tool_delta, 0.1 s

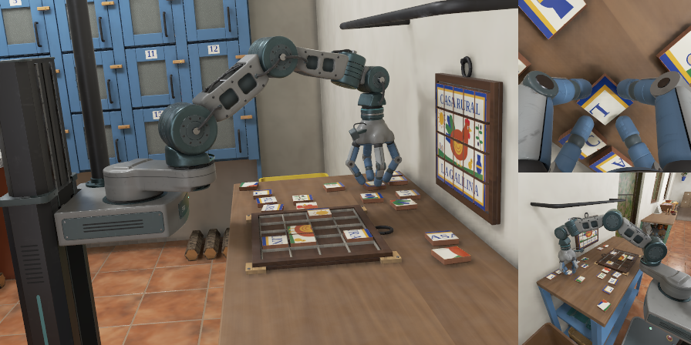R 281 374 1472, -1 100 0, -9 0 100, 47, tips 0 -33 157, 32 0 157, 0 33 157, -33 0 157. Base. Camera 1224, -2 22 97, 100 8 0

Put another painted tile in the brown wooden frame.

R500500502500499500501t500500500i500500500m500500500r500500500 B500500500
